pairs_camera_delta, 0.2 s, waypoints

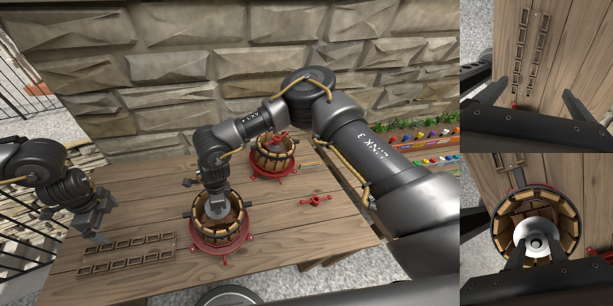R -44 182 614, 0 69 73, -18 -72 68, 42. L -389 222 562, 0 69 73, -18 -72 67, 110. Base. Camera 773, 0 -69 -73

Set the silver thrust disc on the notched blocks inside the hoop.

R: position x=+1 y=+14 z=+15 grip=-13 | L: position x=+0 y=+0 z=+0 rotation rx=-0.1 ry=+0.0 rz=+0.0 | base forward=+0 left=+0 turn_left=+0.0
